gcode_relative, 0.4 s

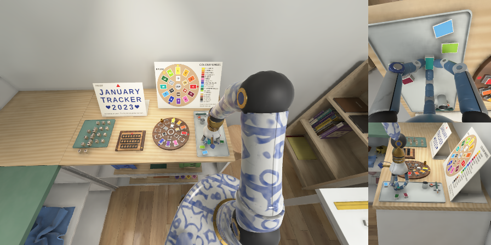R 402 186 22, 0 -1 -100, 22 98 -1, 17, tips 0 -18 146, 15 9 146, -13 7 145. Base. Camera 6 179 745, 52 22 -82, 39 -92 0

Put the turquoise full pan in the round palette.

G91 G1 X-0.9 Y8.6 Z21.9 A0.5 B0.2 C3.0 S2.2
M100 (thumb) 0.0 -2.3 0.3
M100 (index) 3.5 1.6 1.2
M100 (middle) -3.4 1.2 2.0
